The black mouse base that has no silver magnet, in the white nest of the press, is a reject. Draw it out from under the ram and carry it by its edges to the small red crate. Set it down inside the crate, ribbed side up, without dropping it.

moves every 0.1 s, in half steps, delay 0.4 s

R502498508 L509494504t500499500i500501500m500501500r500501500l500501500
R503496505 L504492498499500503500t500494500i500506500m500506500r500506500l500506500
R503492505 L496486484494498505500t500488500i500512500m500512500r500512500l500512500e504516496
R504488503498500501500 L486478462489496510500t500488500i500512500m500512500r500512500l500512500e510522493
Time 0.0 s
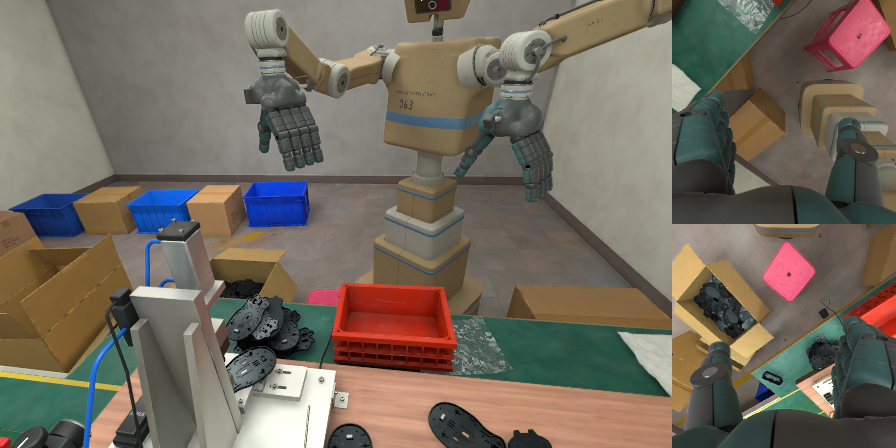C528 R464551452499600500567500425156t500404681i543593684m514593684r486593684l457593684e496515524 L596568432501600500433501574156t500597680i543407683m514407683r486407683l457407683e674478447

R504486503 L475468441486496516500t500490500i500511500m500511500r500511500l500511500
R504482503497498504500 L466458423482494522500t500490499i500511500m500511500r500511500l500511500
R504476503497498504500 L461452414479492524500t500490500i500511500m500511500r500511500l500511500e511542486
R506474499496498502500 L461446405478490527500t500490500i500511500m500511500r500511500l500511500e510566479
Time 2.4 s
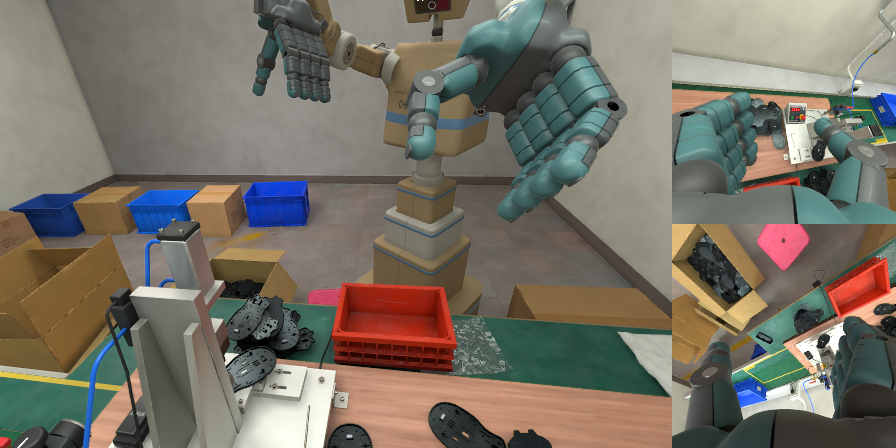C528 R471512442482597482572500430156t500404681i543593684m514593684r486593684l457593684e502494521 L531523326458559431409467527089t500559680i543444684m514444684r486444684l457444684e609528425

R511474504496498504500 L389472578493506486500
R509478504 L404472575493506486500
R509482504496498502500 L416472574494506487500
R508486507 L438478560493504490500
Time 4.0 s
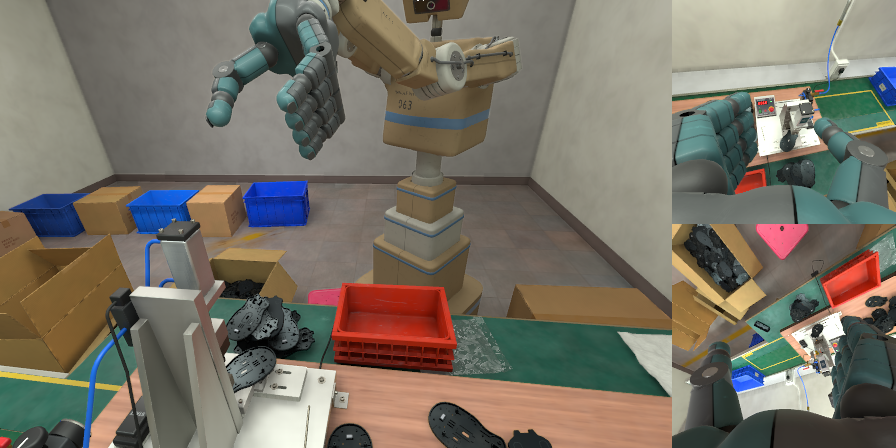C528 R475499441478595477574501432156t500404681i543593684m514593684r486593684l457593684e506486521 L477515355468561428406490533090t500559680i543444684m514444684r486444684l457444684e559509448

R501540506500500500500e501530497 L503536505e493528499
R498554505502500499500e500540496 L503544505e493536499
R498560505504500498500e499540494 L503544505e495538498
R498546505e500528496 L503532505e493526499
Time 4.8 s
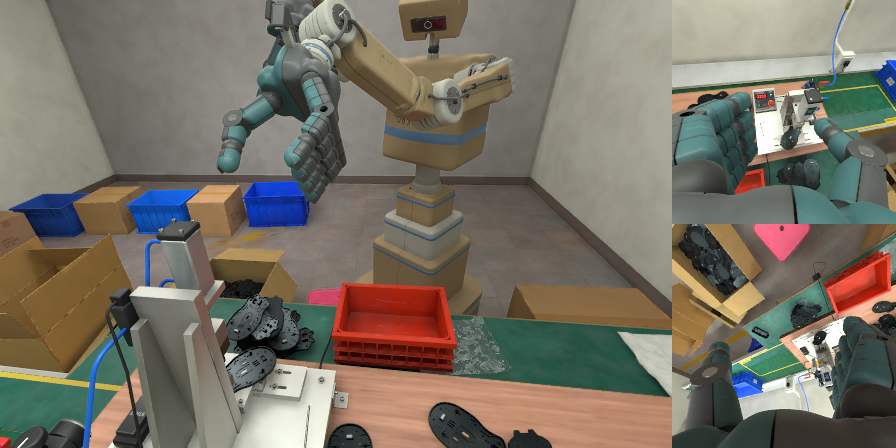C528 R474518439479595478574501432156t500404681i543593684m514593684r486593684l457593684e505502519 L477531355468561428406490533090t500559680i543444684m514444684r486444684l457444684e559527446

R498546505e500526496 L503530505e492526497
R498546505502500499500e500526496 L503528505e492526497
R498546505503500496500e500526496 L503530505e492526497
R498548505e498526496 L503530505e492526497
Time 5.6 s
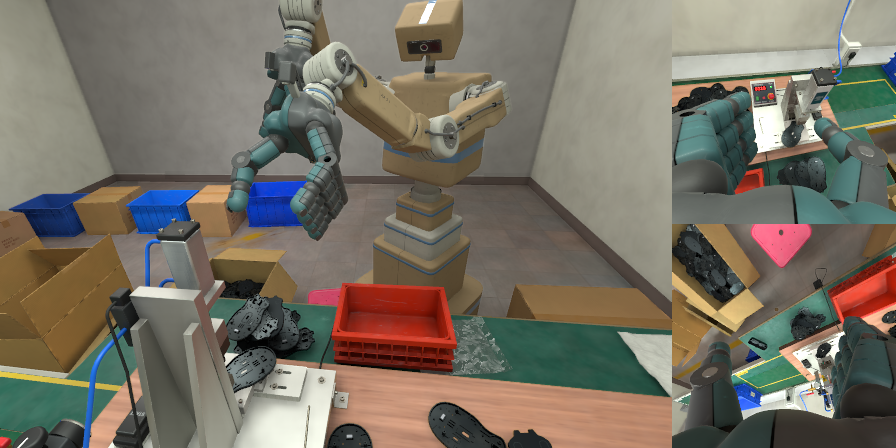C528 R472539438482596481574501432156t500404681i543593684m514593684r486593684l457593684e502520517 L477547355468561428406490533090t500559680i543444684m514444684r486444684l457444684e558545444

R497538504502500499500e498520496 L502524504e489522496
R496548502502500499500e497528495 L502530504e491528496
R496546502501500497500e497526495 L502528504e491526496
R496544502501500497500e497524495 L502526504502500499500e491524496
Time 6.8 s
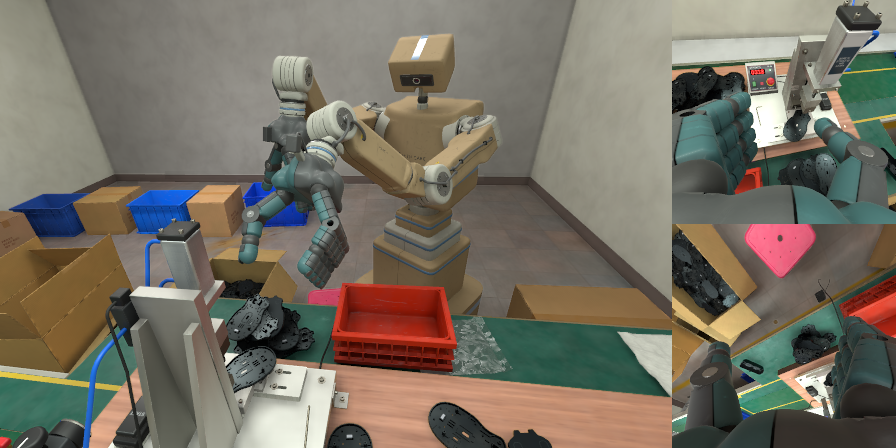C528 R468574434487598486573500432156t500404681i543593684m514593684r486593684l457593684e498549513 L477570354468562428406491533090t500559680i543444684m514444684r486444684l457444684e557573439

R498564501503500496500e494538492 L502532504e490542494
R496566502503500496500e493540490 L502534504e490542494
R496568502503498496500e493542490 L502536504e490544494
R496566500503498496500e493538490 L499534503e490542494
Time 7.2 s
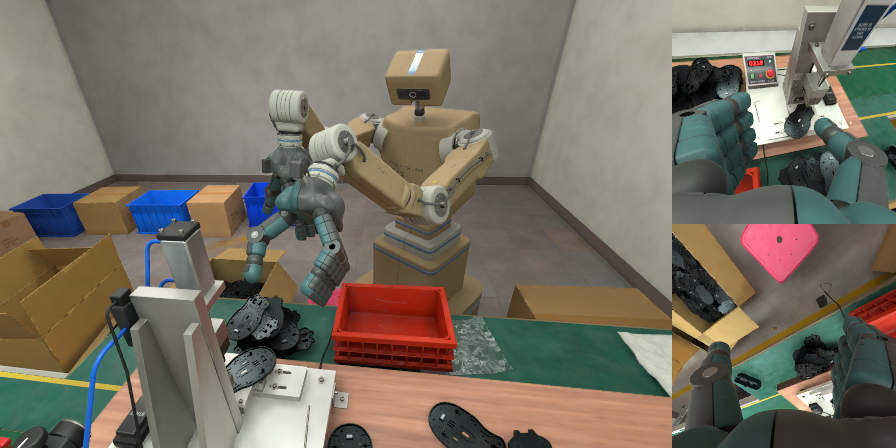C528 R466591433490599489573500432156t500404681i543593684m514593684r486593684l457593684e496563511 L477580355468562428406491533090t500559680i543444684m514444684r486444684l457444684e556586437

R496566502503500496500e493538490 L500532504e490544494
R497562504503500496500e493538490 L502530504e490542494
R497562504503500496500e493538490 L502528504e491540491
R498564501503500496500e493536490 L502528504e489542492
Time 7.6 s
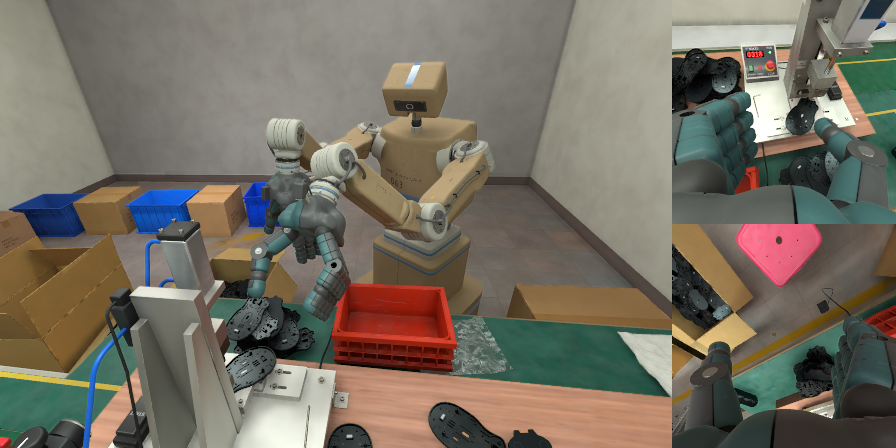C528 R465606432493599492574499433156t500404681i543593684m514593684r486593684l457593684e494575509 L477588355468562428406491533090t500559680i543444684m514444684r486444684l457444684e555597435

R496570502504500494500e493540490 L502532504e491546491
R497568504504500494500e490542489 L501532502e491546491
R497558504503500496500e490542489 L501524502498500501500e488542490
R500544504502500499500e493534490 L502514504e489534492
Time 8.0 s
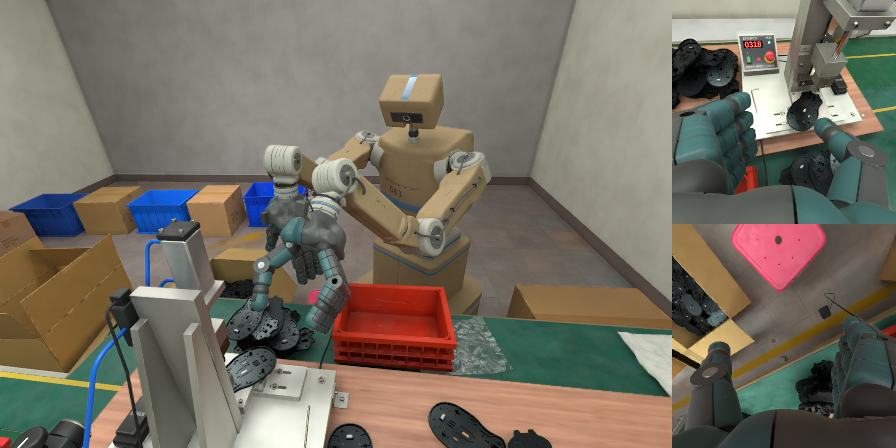C528 R464621431496600494574499432156t500404681i543593684m514593684r486593684l457593684e492587507 L477596355468562428406491533090t500559680i543444684m514444684r486444684l457444684e554607433

R502530504502500499500e496518493 L504506504e491522496
R502526508e499502494 L502502504e493512499
L501502502
hold
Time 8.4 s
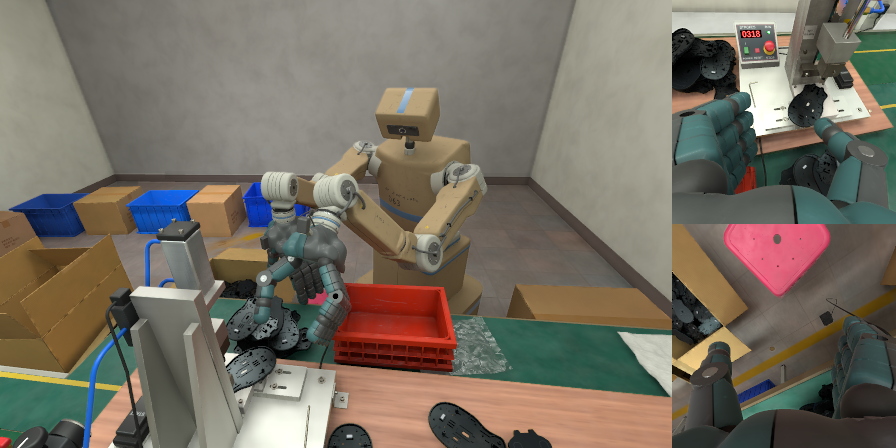C528 R463636430500600497574498432156t500404681i543593684m514593684r486593684l457593684e489600505 L477603355468561428406490533090t500559680i543444684m514444684r486444684l457444684e553617430

R505518511
hold
R505518511512504501500
L498498501
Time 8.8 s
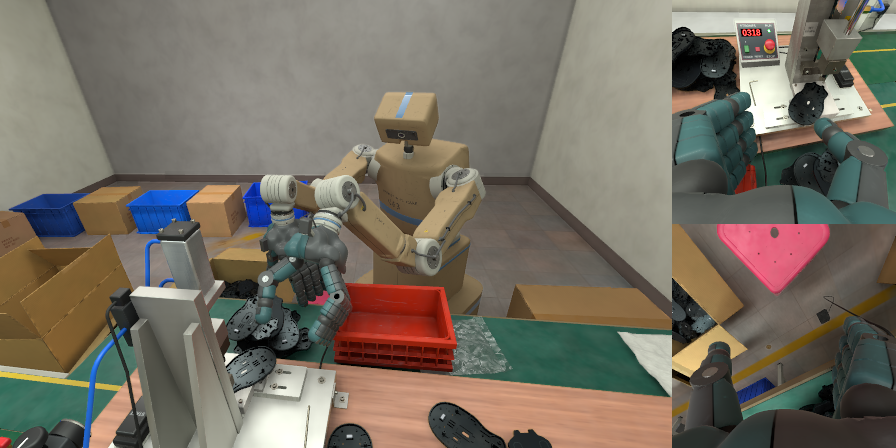C528 R462637429501600493574495433156t500404681i543593683m514593683r486593683l457594683e487605505 L477603355468561428406490533090t500559680i543444684m514444684r486444684l457444684e552620429

L496498493499500498500
L490500480500502496500
L483504462500504491500
L475508445500506487500
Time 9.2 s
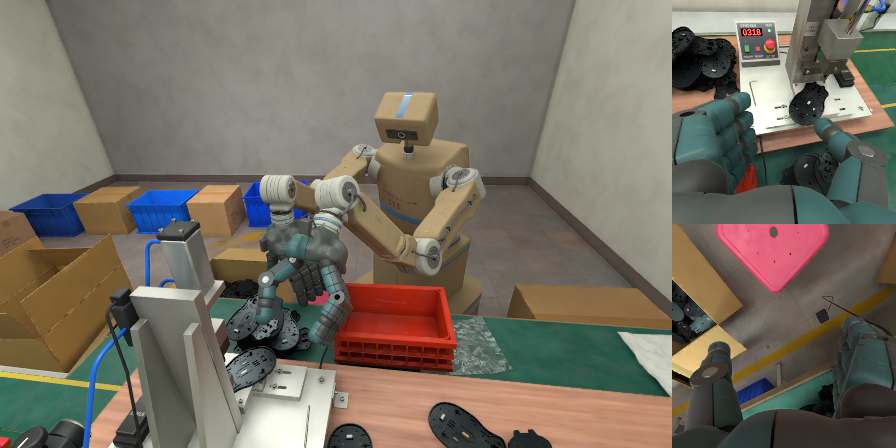C528 R462637429501600492574494433156t500404681i543593683m514593683r486593683l457594683e487606505 L477604355468561428406490533090t500559680i543444684m514444684r486444684l457444684e552620429

L472508440500506487500
L475506445499504489500
R507516510 L484502463498504492500
L493500481497504495500
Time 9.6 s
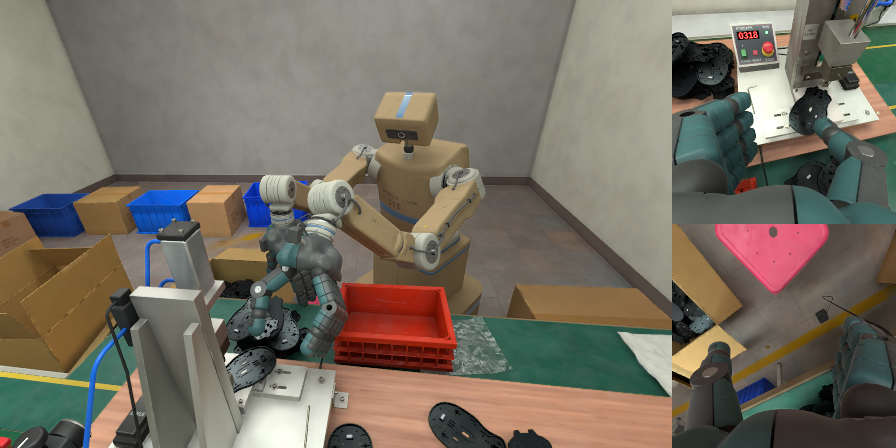C528 R462637429501600492574494433156t500404681i543593683m514593683r486593683l457594683e487606506 L474605348470563429407495535090t500559680i543444684m514444684r486444684l457444684e551616429

L499498494499502498500
hold
L502496504
hold
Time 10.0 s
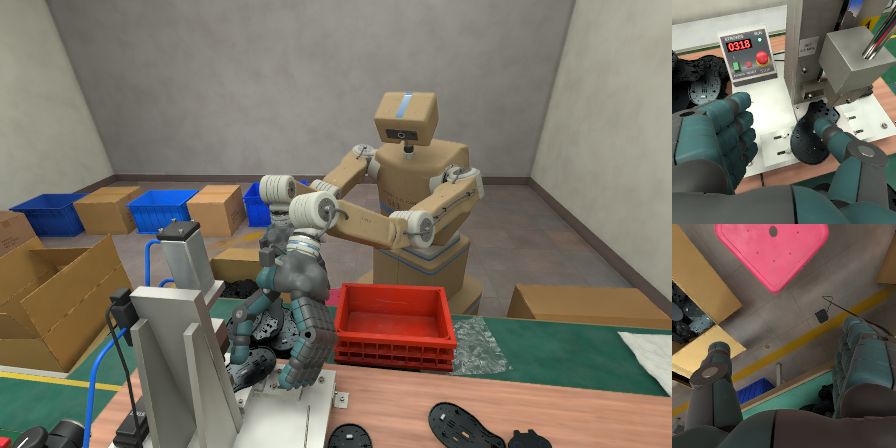C528 R462637429501600492575494434156t500404681i543593683m514593683r486593683l457593683e487606506 L469607337473566430408503538090t500559680i543444684m514444684r486444684l457444684e546600431

hold
Rl500499501 L504504507
L504512509498500501500
L504518507
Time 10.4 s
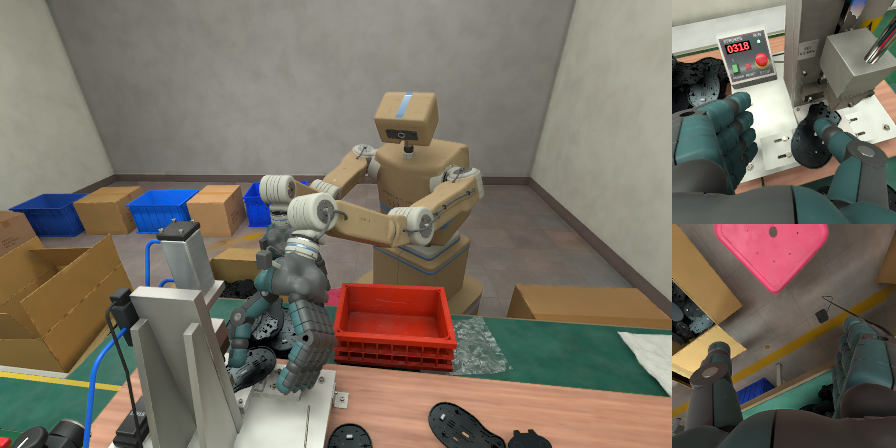C528 R462637429501600492574494433156t500404681i543593683m514593683r486593683l457593683e487606506 L469607336473566430408503539090t500559680i543444684m514444684r486444684l457444684e546597431

L503518505
L503512505
L503516505
L506516508
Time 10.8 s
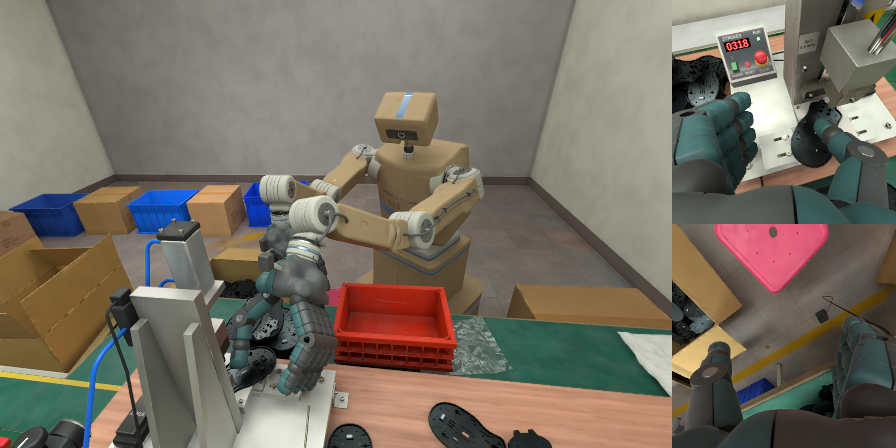C528 R463637429501600492574494433156t500404681i543593683m514593683r486593683l457593683e487606505 L469609337472566430408503539090t500559680i543444684m514444684r486444684l457444684e546601431

L512516514
L516516519
L516514519
L516514519
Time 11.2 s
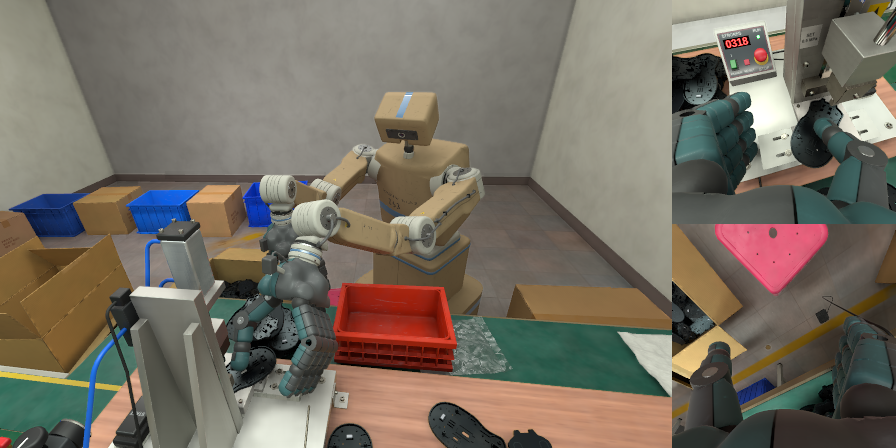C528 R463637430501600493574494433156t500404681i543594683m514594683r486594683l457594683e487606505 L469610337471564429408501539089t500559680i543444684m514444684r486444684l457444684e547604430

L514512515
L512508510
Rl500498501 L506500504
R504516509 L504492503t500499501
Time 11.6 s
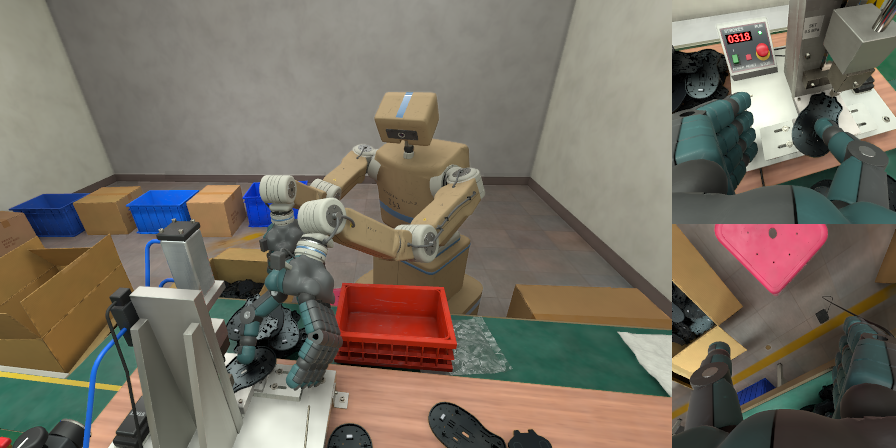C528 R463637430501600493574494433156t500404681i543594683m514594683r486594683l457594683e487606505 L472610341470564429408500539090t500560680i543444684m514444684r486444684l457444684e549610429

L502484504502500495500
L495478516505498497500
L487480531511496499500
L479492547520492499500
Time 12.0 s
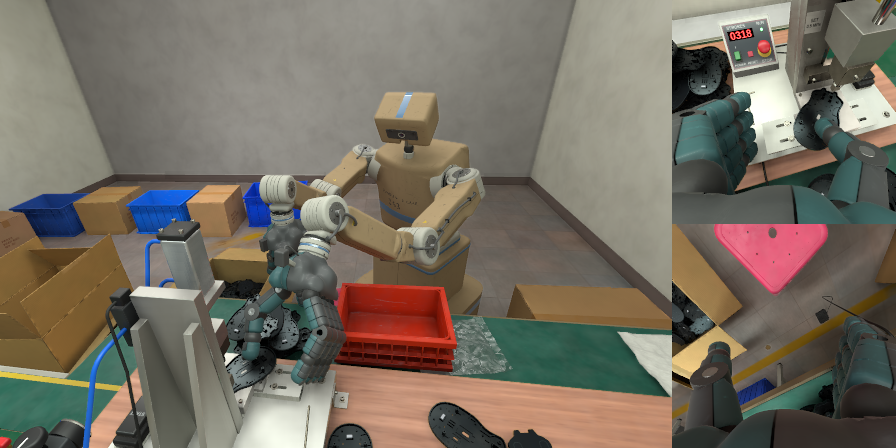C528 R463637430501600492574494433156t500404681i543594683m514594683r486594683l457594683e487606505 L473610342471565430408501539091t500560680i543444684m514444684r486444684l457444684e550612429

L474506556525492501500
L478512549521494501500t500500499
Rl500498501 L486516534514496502500
L496508518
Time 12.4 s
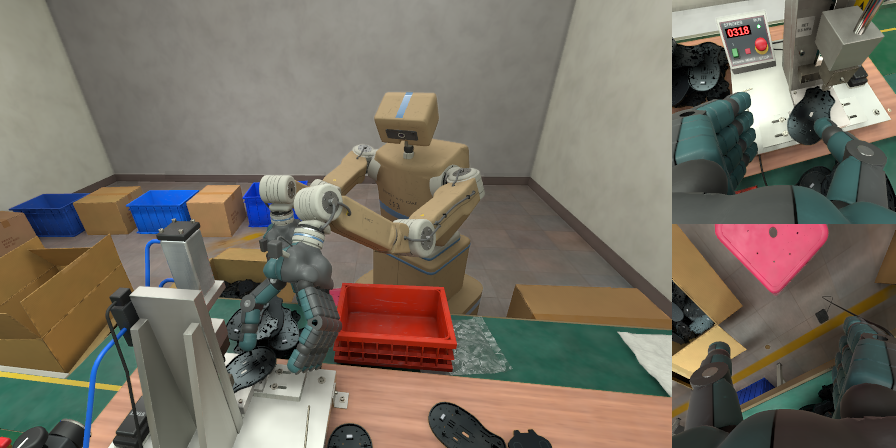C528 R462637429501600492574494433156t500404681i543594683m514594683r486594683l457594683e487606506 L471608346474570434407500537090t500559681i543444684m514444684r486444684l457444684e547606430

hold
L504498503500500500500
hold
hold
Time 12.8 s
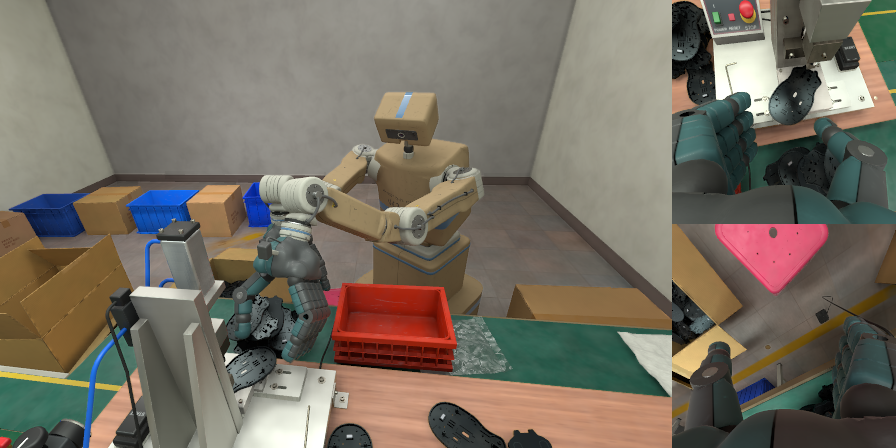C528 R462637429501600492574494433156t500404681i543594683m514594683r486594683l457594683e487606505 L466611355476578443405494532090t500559680i543444684m514444684r486444684l457444684e542599434

Rl500497501 L502496504
L502494495497500499500
L505490479493502499500
L510488466488504499500
L512488458486506498500
L512490453485506496500
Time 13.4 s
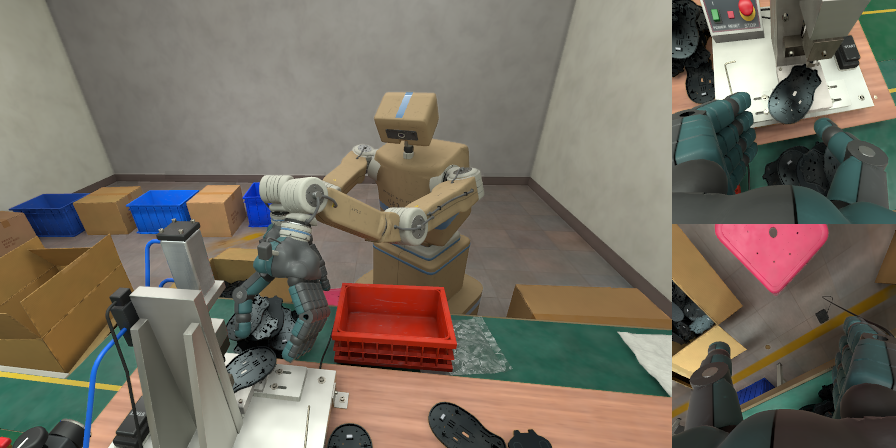C528 R462637429501600492574494433156t500404681i543594683m514594683r486594683l457594683e487606505 L466611355476578443405494532090t500559680i543444684m514444684r486444684l457444684e542599434

L512492449483506497500
L512498458484506499500
L512506474488504499500
L506512490
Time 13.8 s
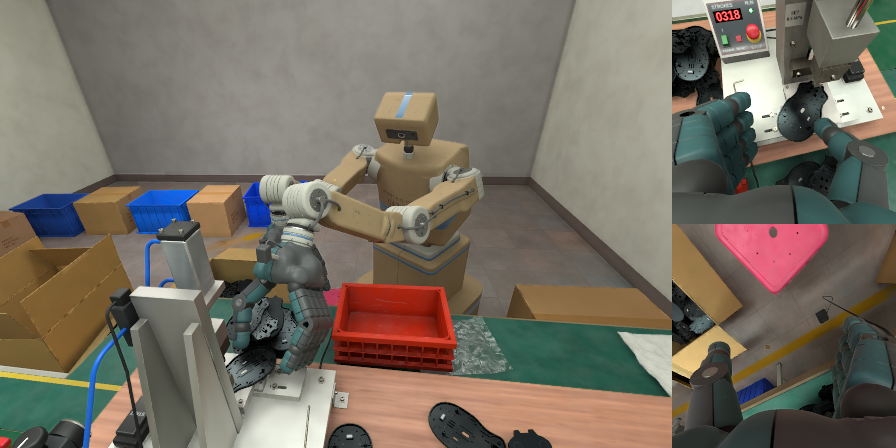C528 R463637429501600492574494433156t500404681i543593683m514593683r486593683l457593683e487606505 L468609346475573437407499535090t500559680i543444684m514444684r486444684l457444684e543597433

L502512499
L502514504
L503518505
L504520504t500501501
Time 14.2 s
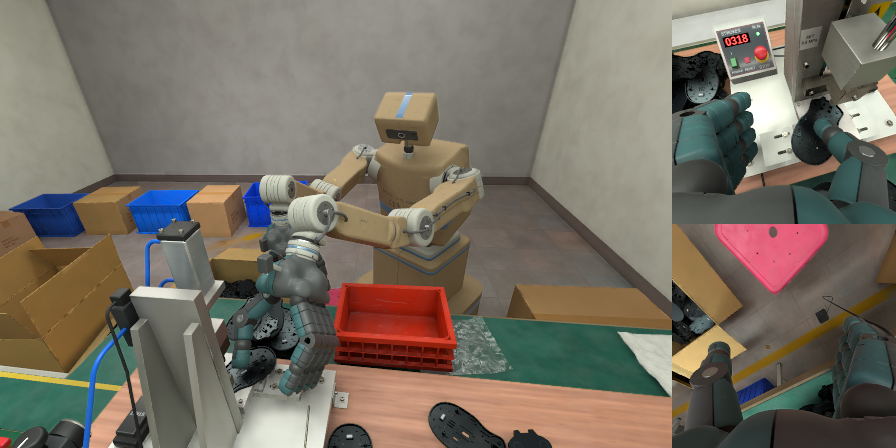C528 R463637429501600492574494433156t500404681i543593683m514593683r486593683l457593683e487606505 L470609337474568431408503539090t500559680i543444684m514444684r486444684l457444684e546598431

L504520503
hold
hold
Rl500496502 L503506505496498488500t500502501
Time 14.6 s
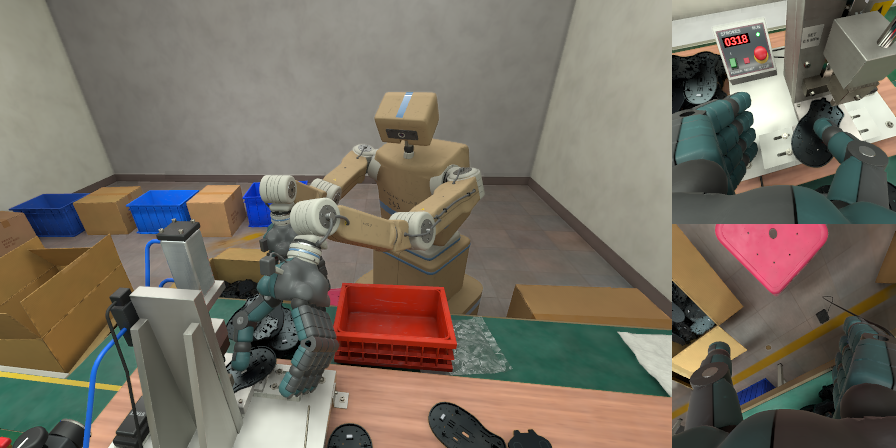C528 R463637430501600493574494433156t500404681i543594683m514594683r486594683l457594683e487605505 L470610337472566431408502539089t500559680i543444684m514444684r486444684l457444684e546601431

L503496505494498483500
L504496509495498485500
Rl500495502 L508500512
L513504516t500501500
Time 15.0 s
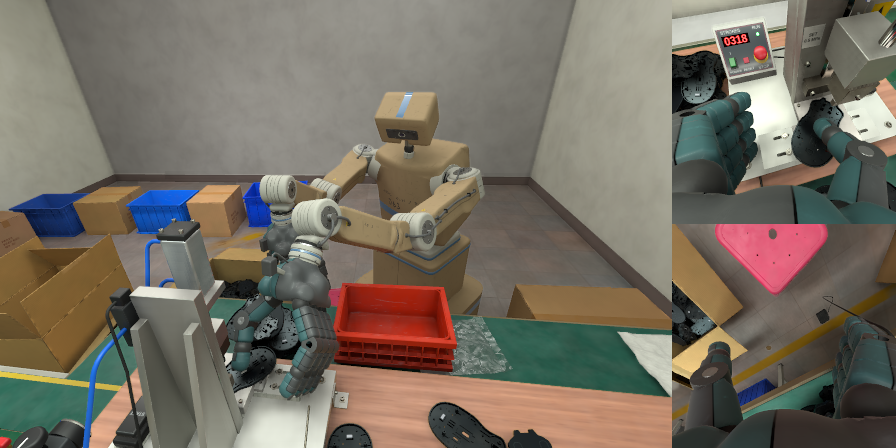C528 R463637430501600493573494432156t500404681i543594683m514594683r486594683l457594683e487605505 L470610337472566431408501539089t500559680i543444684m514444684r486444684l457444684e547602430

L513504518
Rl500495502 L513504518
L513504518
L514504515t500499499
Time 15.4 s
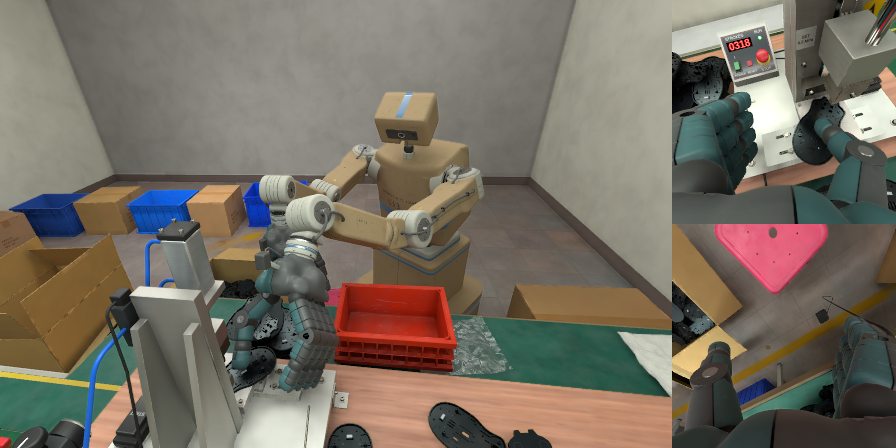C528 R462637429502600493574494433156t500404681i543594683m514594683r486594683l457594683e487606505 L470609338476566429408508538091t500560681i543444684m514444684r486444684l457444684e545600432

L511504512
Rl500494502 L507504510
hold
Lt500499500
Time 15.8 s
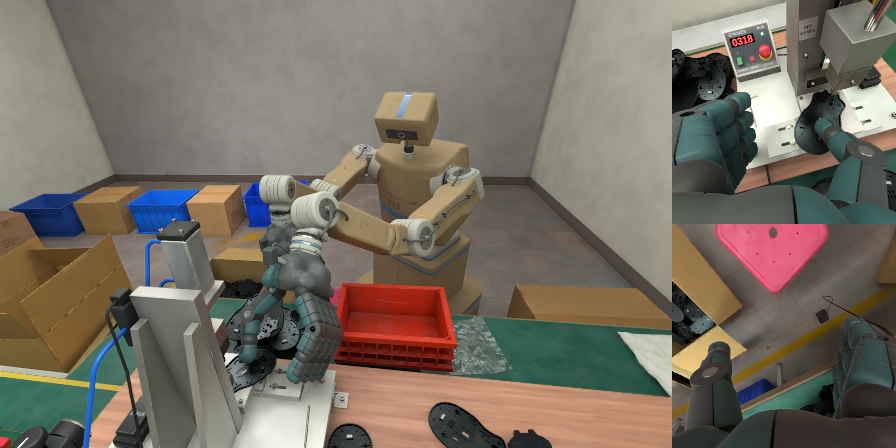C528 R462637429501600493574494433156t500404681i543594683m514594683r486594683l457594683e487606505 L472609341476566428408508538091t500561681i543444684m514444684r486444684l457444684e546606431

hold
L504502503
L504496500
L506490495497500499500
Rl500494503 L510488475494498501500
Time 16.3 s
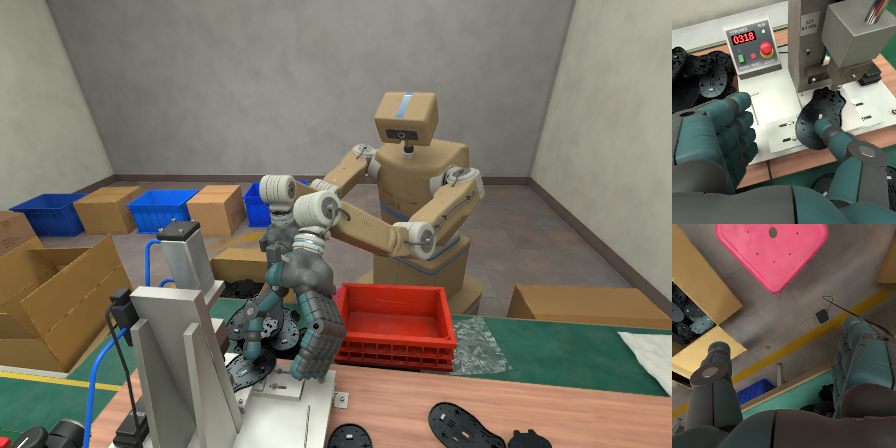C528 R463637429501600493574494433156t500404681i543594683m514594683r486594683l457594683e487606505 L473609342477566428408509538090t500560680i543444684m514444684r486444684l457444684e547608430

L512490456491496504500
L513496446489496505500
L512500447489498505500
L509506460
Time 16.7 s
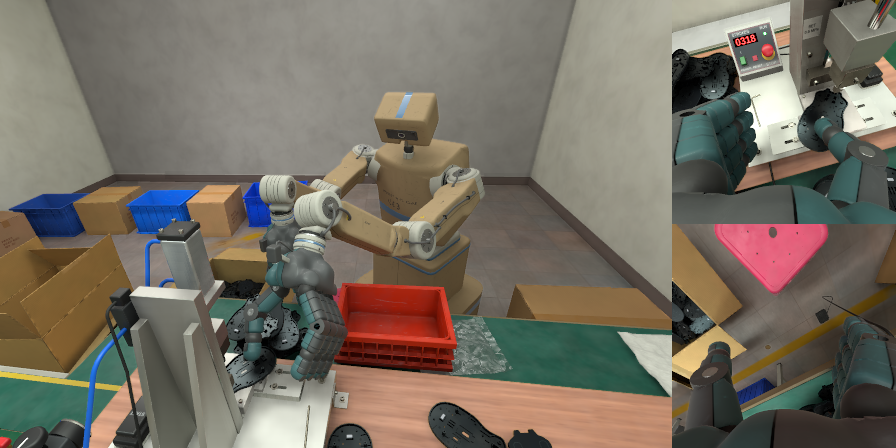C528 R463637429501600492574494433156t500404681i543593683m514593683r486593683l457593683e487606505 L474608340477565428408509538090t500560680i543444684m514444684r486444684l457444684e547607430

L506512477
L504514489
L502512499498498501500
L497506508
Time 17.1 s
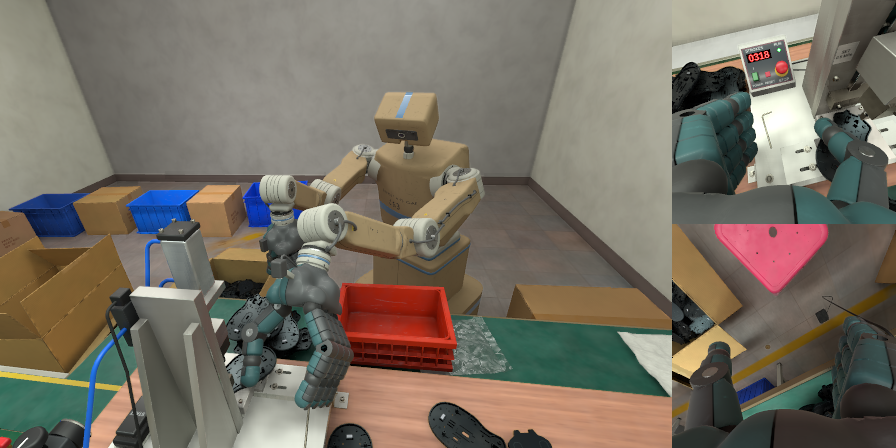C528 R463637429501600492574494433156t500404681i543593684m514593684r486593684l457593684e487606505 L476608328477559423407508535090t500559680i543444684m514444684r486444684l457444684e549604428

L492500515
L494500519t500502500
L498500523
L502502526t500504500
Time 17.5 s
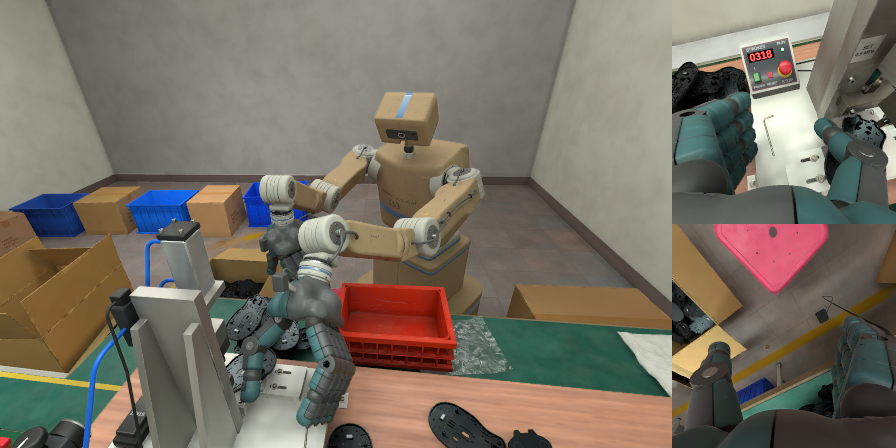C528 R463637429501600492574494433156t500404681i543593684m514593684r486593684l457593684e487606505 L477611325477559422406508534089t500559680i543444684m514444684r486444684l457444684e549604428

L502502526t500505500
R505516511 L502502526t500506500
L501502524
L499502516t500507500
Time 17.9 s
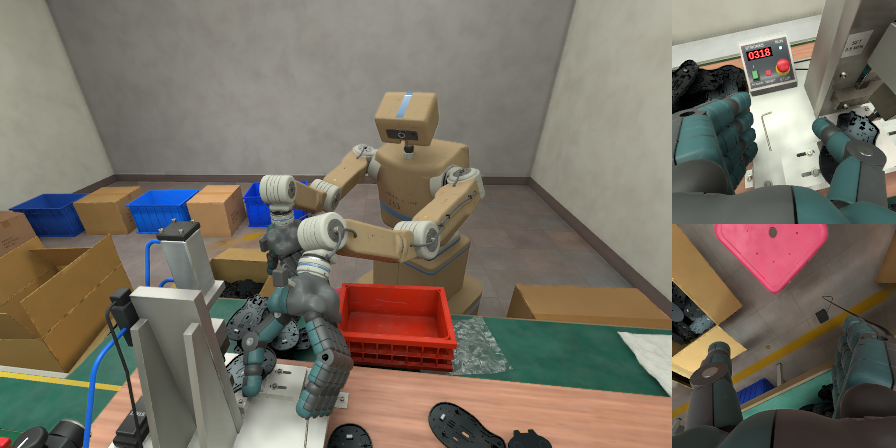C528 R463637429501600492574494433156t500404681i543593684m514593684r486593684l457593684e487606505 L476611328477558422406508534087t500556680i543444684m514444684r486444684l457444684e549606428

hold
Lt500508500
Lt500509500
L496500506t500510500i500499500m500499500r500499500l500499500
